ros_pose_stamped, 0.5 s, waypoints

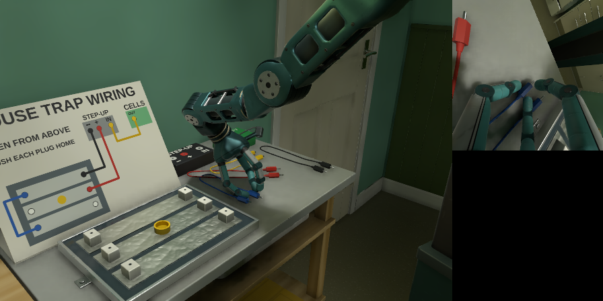R 429 39 21, -62 -21 -76, -63 71 32, 28, tips 0 -22 152, 20 11 152, -20 11 152. Camera -305 535 510, 80 -45 -40, -50 -87 0
pose: {position: {x: 0.4286, y: 0.0386, z: 0.0213}, orientation: {x: 0.382, y: -0.857, z: -0.033, w: 0.345}}
gripper: {position: 0.0282}
thumb: {thumb_x: 0.0000, thumb_y: -0.0217, thumb_z: 0.1518}
index: {index_x: 0.0199, index_y: 0.0115, index_z: 0.1524}
middle: {middle_x: -0.0196, middle_y: 0.0113, middle_z: 0.1522}

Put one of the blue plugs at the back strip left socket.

pose: {position: {x: 0.4278, y: 0.0393, z: 0.0185}, orientation: {x: 0.382, y: -0.857, z: -0.035, w: 0.344}}
gripper: {position: 0.0135}
thumb: {thumb_x: 0.0000, thumb_y: -0.0140, thumb_z: 0.1520}
index: {index_x: 0.0130, index_y: 0.0073, index_z: 0.1525}
middle: {middle_x: -0.0127, middle_y: 0.0076, middle_z: 0.1523}
